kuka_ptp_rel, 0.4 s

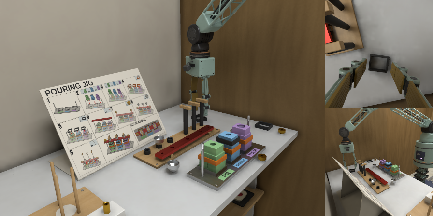R joints 14 62 65 0 52 -83, 997 -238 55, 0 0 -100, 93 -36 0, 70. Torso joints 157. Camera 323 697 456, 66 -68 -32, -72 -69 -3

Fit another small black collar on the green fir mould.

PTP_REL {A1 0.01, A2 1.46, A3 -0.10, A4 0.00, A5 -1.35, A6 -0.01}
